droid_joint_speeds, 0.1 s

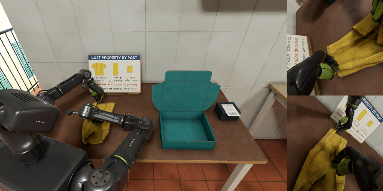R joints 80 6 -82 107 45 -92 78, 421 103 846, 0 0 -100, 95 31 0, 0, tips 15 43 123, 20 56 125, 5 56 125, -13 51 121, -28 52 110. L joints 82 28 -67 50 85 -87 -44, 613 234 844, -14 28 -95, -41 85 32, 0, tips 16 -46 122, 22 -58 126, 5 -53 124, -13 -50 122, -28 -52 109. Torso joints 293. Base. Camera -115 -421 1572, 75 29 -60, 36 -93 -1

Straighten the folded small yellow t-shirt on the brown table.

[0.00, 0.00, 0.00, 0.00, 0.00, 0.00, 0.00, 1.00, 0.000, 0.000, 0.000, 0.000, 0.000, 0.000, 0.000, 0.000, 0.000, 0.000, 0.000, 0.000, 0.000, 0.000, 0.000, 0.00, 0.00, 0.00, 0.00, 0.00, 0.00, 0.00, 1.00, 0.000, 0.000, 0.000, 0.000, 0.000, 0.000, 0.000, 0.000, 0.000, 0.000, 0.000, 0.000, 0.000, 0.000, 0.000, 0.000, 0.000, 0.000, 0.00]
